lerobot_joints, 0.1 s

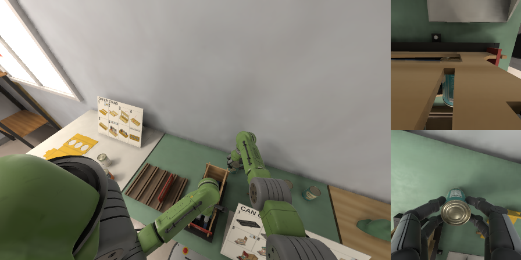R joints -17 37 21 22 29 -95 121, 617 -36 75, 0 0 -100, 25 -97 0, 35, tips 19 -26 146, 18 26 146, -18 26 147, -18 -27 146. L joints -32 -45 59 82 40 -117 70, 307 54 79, 0 -1 -100, -100 2 0, 47, tips 19 30 146, 18 -34 146, -18 -33 146, -18 30 146. Torso joints 823. Base. Camera 109 30 870, 64 26 -73, 37 -93 0
{"right_j1.pos": -16.8, "right_j2.pos": 37.4, "right_j3.pos": 20.6, "right_j4.pos": 21.9, "right_j5.pos": 28.8, "right_j6.pos": -95.4, "right_j7.pos": 120.9, "right_grip.pos": 28, "right_thumb_x.pos": 19.2, "right_thumb_y.pos": -25.6, "right_thumb_z.pos": 146.0, "right_index_x.pos": 18.4, "right_index_y.pos": 25.8, "right_index_z.pos": 146.3, "right_middle_x.pos": -18.4, "right_middle_y.pos": 26.2, "right_middle_z.pos": 146.5, "right_ring_x.pos": -18.4, "right_ring_y.pos": -26.6, "right_ring_z.pos": 146.3, "left_j1.pos": -32.1, "left_j2.pos": -44.7, "left_j3.pos": 58.6, "left_j4.pos": 82.0, "left_j5.pos": 39.9, "left_j6.pos": -117.3, "left_j7.pos": 70.3, "left_grip.pos": 38, "left_thumb_x.pos": 18.6, "left_thumb_y.pos": 29.8, "left_thumb_z.pos": 146.3, "left_index_x.pos": 18.4, "left_index_y.pos": -33.5, "left_index_z.pos": 146.4, "left_middle_x.pos": -18.4, "left_middle_y.pos": -33.4, "left_middle_z.pos": 146.4, "left_ring_x.pos": -18.4, "left_ring_y.pos": 30.0, "left_ring_z.pos": 146.3, "t1.pos": 823.1, "forward.pos": 0.0, "left.pos": 0.0, "turn_left.pos": 0.0}

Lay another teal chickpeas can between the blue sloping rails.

{"right_j1.pos": -16.7, "right_j2.pos": 35.9, "right_j3.pos": 23.0, "right_j4.pos": 22.5, "right_j5.pos": 29.6, "right_j6.pos": -97.3, "right_j7.pos": 121.7, "right_grip.pos": 16, "right_thumb_x.pos": 18.9, "right_thumb_y.pos": -14.4, "right_thumb_z.pos": 142.3, "right_index_x.pos": 18.4, "right_index_y.pos": 8.5, "right_index_z.pos": 140.5, "right_middle_x.pos": -18.4, "right_middle_y.pos": 8.1, "right_middle_z.pos": 140.6, "right_ring_x.pos": -18.4, "right_ring_y.pos": -8.2, "right_ring_z.pos": 140.4, "left_j1.pos": -32.5, "left_j2.pos": -44.3, "left_j3.pos": 58.6, "left_j4.pos": 81.4, "left_j5.pos": 39.8, "left_j6.pos": -117.6, "left_j7.pos": 70.8, "left_grip.pos": 26, "left_thumb_x.pos": 18.6, "left_thumb_y.pos": 14.8, "left_thumb_z.pos": 142.3, "left_index_x.pos": 17.4, "left_index_y.pos": -9.5, "left_index_z.pos": 140.4, "left_middle_x.pos": -19.4, "left_middle_y.pos": -9.4, "left_middle_z.pos": 140.4, "left_ring_x.pos": -19.4, "left_ring_y.pos": 8.0, "left_ring_z.pos": 140.3, "t1.pos": 823.3, "forward.pos": 0.1, "left.pos": 0.0, "turn_left.pos": 0.0}
